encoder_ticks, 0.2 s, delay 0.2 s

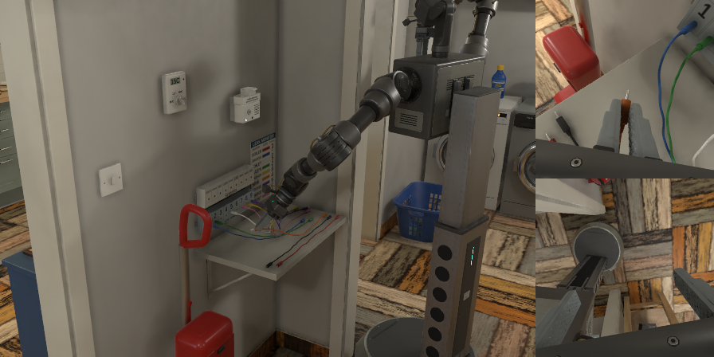R joints -8 142 63 134 -65 64 165, 280 -250 666, 0 0 -100, 34 -94 0, 110. L joints -22 68 -18 104 -16 -60 123, 340 638 116, 34 54 -77, 84 -54 -1, 11. Torso joints 930. Base. Camera -1035 1894 966, 69 -65 -34, -69 -73 0
1960,3659,2765,3572,1308,2774,3921,110,1793,2827,1843,3233,1871,1371,3445,11,930,0,0,2048

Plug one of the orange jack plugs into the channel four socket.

1961,3659,2765,3573,1309,2774,3921,110,1889,2831,1802,3197,1888,1498,3261,0,930,0,0,2048
